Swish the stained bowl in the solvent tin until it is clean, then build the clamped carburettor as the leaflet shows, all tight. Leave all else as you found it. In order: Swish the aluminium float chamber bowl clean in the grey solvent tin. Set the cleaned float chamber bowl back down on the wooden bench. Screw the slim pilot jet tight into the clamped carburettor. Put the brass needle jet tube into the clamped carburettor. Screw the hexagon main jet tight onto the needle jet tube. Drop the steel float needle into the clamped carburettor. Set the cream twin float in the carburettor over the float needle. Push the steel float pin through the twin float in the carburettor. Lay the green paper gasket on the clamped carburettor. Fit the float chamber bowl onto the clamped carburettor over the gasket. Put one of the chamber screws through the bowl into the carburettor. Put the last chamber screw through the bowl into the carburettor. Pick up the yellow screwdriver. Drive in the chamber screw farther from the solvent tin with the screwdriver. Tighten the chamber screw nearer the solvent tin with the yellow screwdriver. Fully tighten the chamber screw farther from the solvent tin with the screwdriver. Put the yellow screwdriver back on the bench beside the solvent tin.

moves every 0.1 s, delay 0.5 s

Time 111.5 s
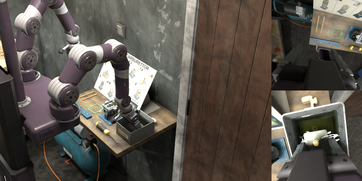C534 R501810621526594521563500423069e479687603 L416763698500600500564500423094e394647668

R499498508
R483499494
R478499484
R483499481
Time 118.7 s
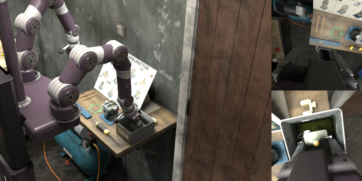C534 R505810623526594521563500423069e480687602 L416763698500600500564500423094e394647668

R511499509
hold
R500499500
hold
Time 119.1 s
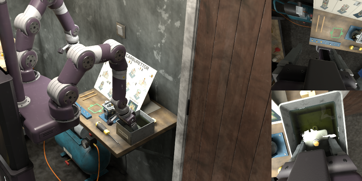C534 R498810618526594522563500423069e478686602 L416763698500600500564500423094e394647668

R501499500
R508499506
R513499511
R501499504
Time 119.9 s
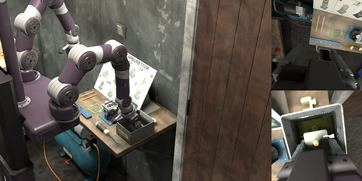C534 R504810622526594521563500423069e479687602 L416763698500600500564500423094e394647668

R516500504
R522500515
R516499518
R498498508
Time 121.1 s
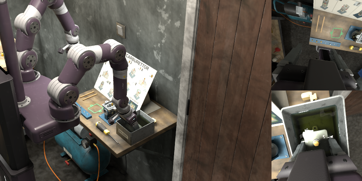C534 R499810619527594522563500423069e478686603 L416763698500600500564500423094e394646668

R483498495
R477498484
R483499480
R501499490
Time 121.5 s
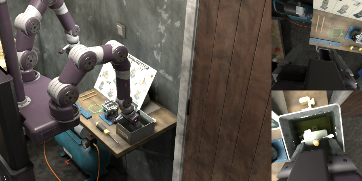C534 R504810622526594521563500423069e480687602 L416763698500600500564500423094e394647668

R516500504
R521500516
R515499518
R498498508
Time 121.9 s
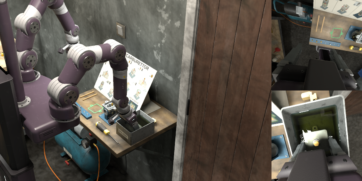C534 R499810619527594522563500423069e478687603 L416763698500600500564500423094e394647668

R483498494
R478498483
R483499481
R500500491
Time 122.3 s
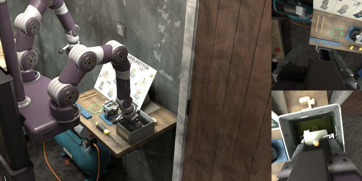C534 R504810622526594521563500423069e480687602 L416763698500600500564500423094e394647668

R516500504
R521499515
R516499518
R499498508
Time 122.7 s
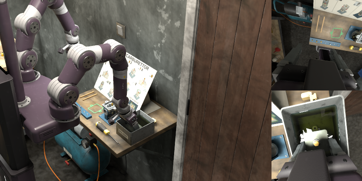C534 R499810619527594522563500423069e478687603 L416763698500600500564500423094e394647668

R483498494
R477498483
R482499481
R500500491
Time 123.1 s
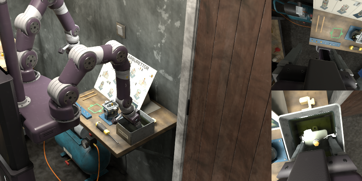C534 R504810622526594521563500423069e480687602 L416763698500600500564500423094e394647668

R517500504
R522499515
R516499518
R498498508
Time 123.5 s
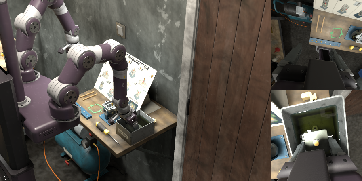C534 R499810619527594522563500423069e478687603 L416763698500600500564500423094e394647668

R482498494
R477498483
R482500481
R499500493
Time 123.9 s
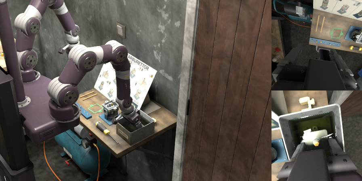C534 R505810622526594521563500423069e480687602 L416763698500600500564500423094e394647668

R512500507
R512499509
hold
hold
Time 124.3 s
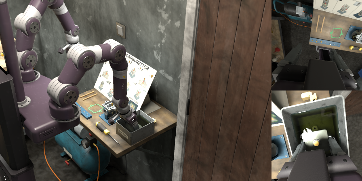C534 R499810619527594522563500423069e478686603 L416763698500600500564500423094e394647668

hold
hold
hold
R509499507
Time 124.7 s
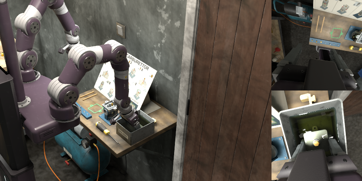C534 R502810621526594521563500423069e479687602 L416763698500600500564500423094e394647668

R514499512
R501499505
R484499493
R478499483
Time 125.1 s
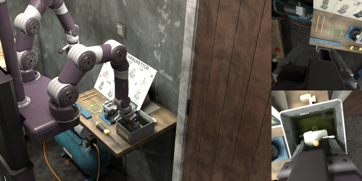C534 R501810620526594521563500423069e479687602 L416763698500600500564500423094e394647668

R482499480
R500499490
R516499504
R521500515
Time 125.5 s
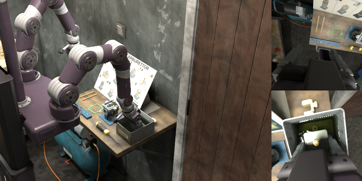C534 R503810623526594521563500423069e479687603 L416763698500600500564500423094e394647668

R516499518
R499498508
R483498494
R477499484
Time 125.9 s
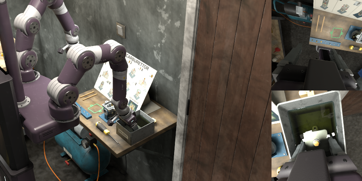C534 R500810618526594522563500423069e478686601 L416763698500600500564500423094e394647668

R483499481
R500499490
R516500504
R521500515
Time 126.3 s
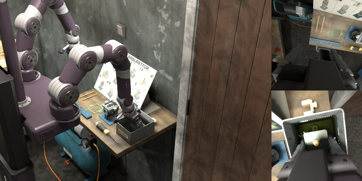C534 R503810623526594521563500423069e479687603 L416763698500600500564500423094e394647668

R516499518
R499498508
R482498494
R477498484
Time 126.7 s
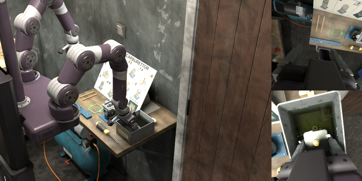C534 R500810618526594522563500423069e478686601 L416763698500600500564500423094e394647668

R483499481e502498497
R500500490 Le500501500
R516500504
R521500515
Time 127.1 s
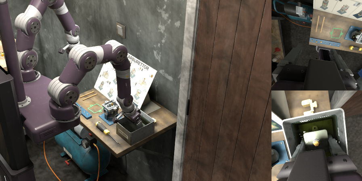C534 R503810623526594521563500423069e479687603 L416763698500600500564500423094e394647668

R517497518500500500500
R499499508
R483498495
R477499484
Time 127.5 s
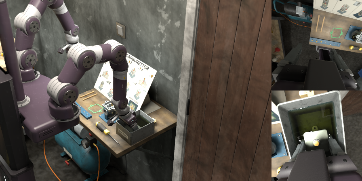C534 R500810618526594522563500423069e479686602 L416763698500600500564500423094e394646668

R483499481
R498500492
R511500506
R512499509
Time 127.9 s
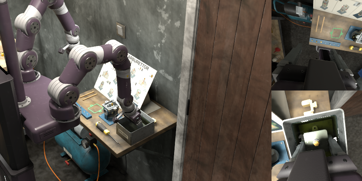C534 R503810623526594521563500423069e479687603 L416763698500600500564500423094e394647668

hold
hold
hold
hold
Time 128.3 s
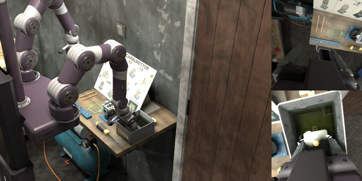C534 R499810619526594522563500423069e478686602 L416763698500600500564500423094e394647668

hold
R508499507
R514499512
R502499505
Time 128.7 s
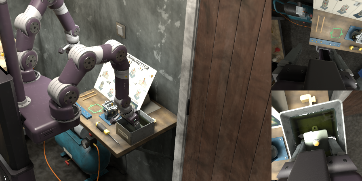C534 R502810621526594521563500423069e479687602 L416763698500600500564500423094e394647668

R485499493
R477499484
R482499481
R500499490
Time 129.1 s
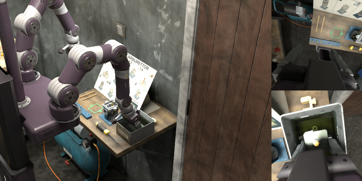C534 R504810622526594521563500423069e479687602 L416763698500600500564500423094e394647668

R516500503
R522499515
R516499519
R498499508
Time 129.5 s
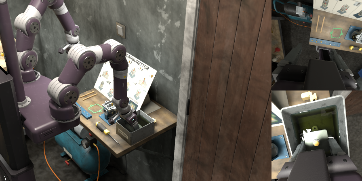C534 R499810619526594521563500423069e478686603 L416763698500600500564500423094e394647668

R483498495
R477498483
R483499481
R499500493
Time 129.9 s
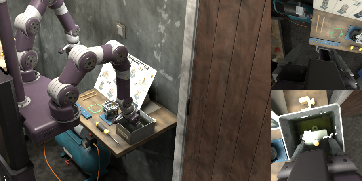C534 R504810622526594521563500423069e480687602 L416763698500600500564500423094e394647668

R511498506
R511489509
R504479504
R500471500
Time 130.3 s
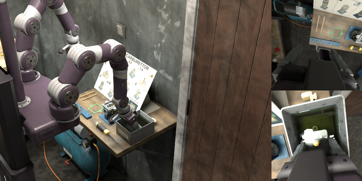C534 R498810619526594521563500423069e478686603 L416763698500600500564500423094e394647668

R499467499
R499466499
R500467499
R500471500
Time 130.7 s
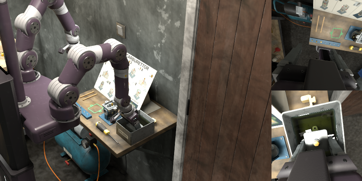C534 R502807621526594521563500423069e478685602 L416763698500600500564500423094e394647668

R500476500
R500486500
R499495499
hold
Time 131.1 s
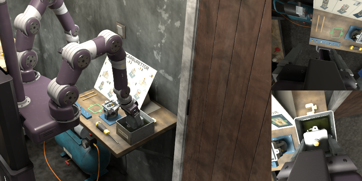C534 R501794621526594521563500423069e474673598 L416763698500600500564500423094e394647668

hold
hold
hold
hold
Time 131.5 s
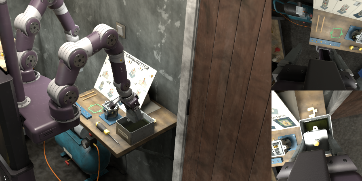C534 R501786621526594521563500423069e470665595 L416763698500600500564500423094e394647668

hold
hold
hold
R509499507
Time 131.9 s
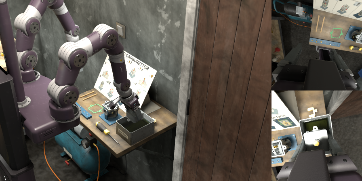C534 R501786621526594521563500423069e470665595 L416763698500600500564500423094e394647668

R519499517
R530498526
R536498532
R539498535501499499500
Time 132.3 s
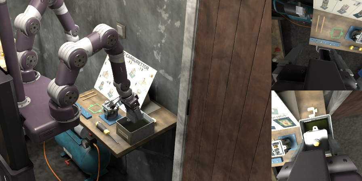C534 R501786621526594521563500423069e470665595 L416763698500600500564500423094e394647668

R540499536
R540504535
R538512533
R532525529
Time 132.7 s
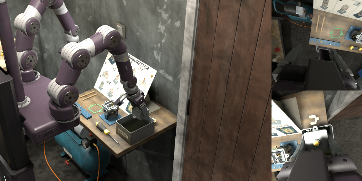C534 R511786629525594521563500423069e473668598 L416763698500600500564500423094e394647668

R528535524
R524539520501499499500
R520538517
R511533510
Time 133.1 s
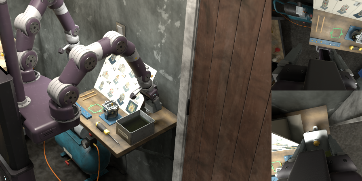C534 R528788644525594521564500423069e479677603 L416763698500600500564500423094e394647668

R503526503
R500513499
hold
hold
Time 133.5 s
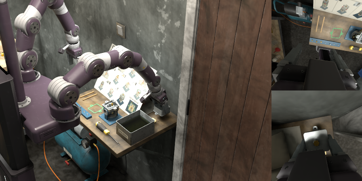C534 R539803655525594522565500424069e486697609 L416763698500600500564500423094e394647668

hold
hold
hold
hold
